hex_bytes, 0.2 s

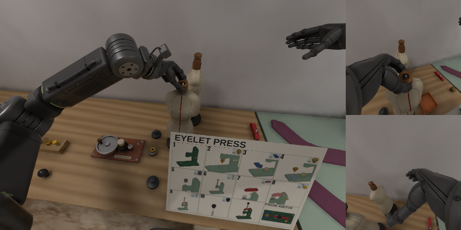R 337 156 404, -79 59 18, 22 0 98, 81, tips 13 -22 96, 18 101 97, 4 102 98, -11 102 95, -24 98 78. L 31 261 384, 64 77 -8, -14 2 -99, 27, tips 12 -15 104, 20 -55 105, 5 -55 105, -9 -36 47, -18 -35 43. Base. Camera 599, 0 73 69, 100 0 0

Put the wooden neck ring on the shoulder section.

8008008008008008000008008008008008008008008008008008008008008008007DE801826800800800DA3800800800800800800800800800800800800800800800800800800
